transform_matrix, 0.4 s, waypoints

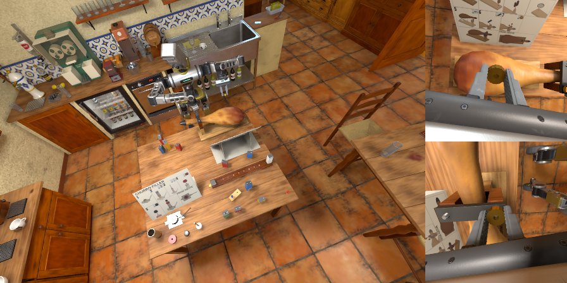R 393 -21 270, 0 0 -100, -98 -18 0, 27. L 430 248 412, 50 -7 -87, -13 -99 0, 27. Base. Camera 1491 -58 1421, -55 6 -83, 31 94 -14
right matrix: 0.182 -0.983 -0.001 0.393 -0.983 -0.182 -0.002 -0.021 0.002 0.001 -1.000 0.270; gripper: 0.027
left matrix: 0.858 -0.134 0.495 0.430 -0.114 -0.991 -0.070 0.248 0.500 0.004 -0.866 0.412; gripper: 0.027
base: 0.000 0.000 0.000

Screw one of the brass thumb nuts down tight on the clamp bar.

right gripper: 0.038
left gripper: 0.000
